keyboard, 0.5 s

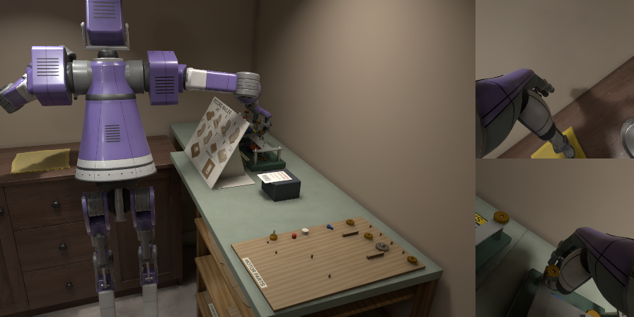R 138 616 1796, 0 100 0, 94 0 34, 19, tips 15 30 124, 23 64 125, 6 65 125, -10 40 60. L -744 480 1818, 0 100 0, 27 0 -96, 96, tips 15 12 123, 21 -106 124, 4 -106 125, -13 -107 122. Base. Camera 725, 2 39 92, 100 -4 0

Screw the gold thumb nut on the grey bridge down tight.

R> e55 x15 ring 0 1 -3
